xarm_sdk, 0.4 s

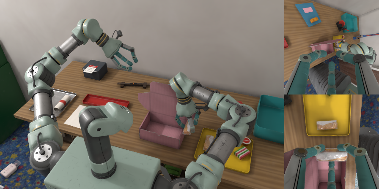R 523 -141 119, -1 -23 -97, -84 53 -12, 43, tips 0 -29 146, 24 12 146, -29 16 147. L 584 157 366, 18 -67 -72, 31 -65 69, 30, tips 0 23 147, 20 -12 147, -20 -11 146. Base. Camera -327 -280 1017, 71 31 -64, 36 -93 -5
right.set_servo_cartesian([522.6, -141.4, 118.7, -173.2, -11.8, -123.3])
right.set_gripper_position(256)
right.move_thumb(0.0, -28.5, 145.9)
right.move_index(24.2, 11.7, 145.7)
right.move_middle(-28.7, 16.1, 147.1)
left.set_servo_cartesian([584.0, 156.5, 365.8, 136.0, 5.3, 20.2])
left.set_gripper_position(181)
left.move_thumb(0.0, 23.0, 146.7)
left.move_index(20.3, -11.8, 146.8)
left.move_middle(-20.0, -11.4, 146.5)
base.move(0.0, 0.0, 0.0)

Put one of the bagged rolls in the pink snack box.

right.set_servo_cartesian([525.3, -48.1, 120.1, -170.0, -16.3, -123.3])
right.set_gripper_position(169)
right.move_thumb(0.0, -24.1, 144.5)
right.move_index(18.3, 11.8, 144.6)
right.move_middle(-18.6, 10.2, 144.0)
left.set_servo_cartesian([584.0, 157.8, 365.7, 136.0, 5.2, 20.2])
left.set_gripper_position(179)
left.move_thumb(0.0, 23.8, 146.4)
left.move_index(20.1, -11.3, 146.1)
left.move_middle(-20.1, -11.3, 146.1)
base.move(0.0, -0.2, 0.0)
